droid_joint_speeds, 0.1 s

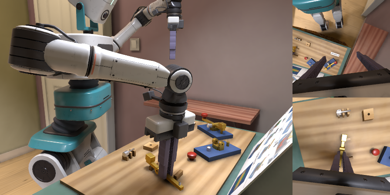R joints 108 69 -118 99 -79 79 -107, 422 -381 31, -8 8 -99, 72 70 0, 11. L joints 137 27 -108 88 -49 98 -123, 422 124 322, 0 0 -100, 0 100 0, 128. Torso joints 308. Base. Camera 444 -926 359, -13 97 -22, 99 14 0

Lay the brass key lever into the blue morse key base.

[0.15, 0.04, 0.10, 0.04, 0.06, 0.23, 0.02, 1.00, 0.01, 0.01, 0.00, 0.01, 0.00, 0.00, 0.00, 0.00, 0.000, 0.000, 0.000, 0.00]
